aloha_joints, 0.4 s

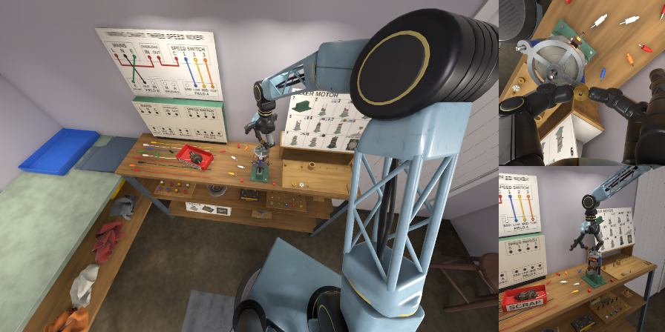R joints -32 33 19 95 -12 55 -6, 552 498 186, -1 0 -100, 47 88 -1, 20, tips 0 -24 158, 30 108 169, 0 19 159, -30 109 169. Torso joints 531. Camera 14 242 807, 50 31 -81, 53 -85 0
[-0.563, 0.575, 0.326, 1.653, -0.216, 0.951, -0.112, 0.13, 0.000, -0.024, 0.158, 0.030, 0.108, 0.169, 0.000, 0.019, 0.159, -0.030, 0.109, 0.169, 0.531]

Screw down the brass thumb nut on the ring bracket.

[-0.557, 0.578, 0.336, 1.652, -0.223, 0.953, -0.144, 0.13, 0.000, -0.024, 0.158, 0.030, 0.110, 0.168, 0.000, 0.019, 0.159, -0.030, 0.111, 0.168, 0.531]
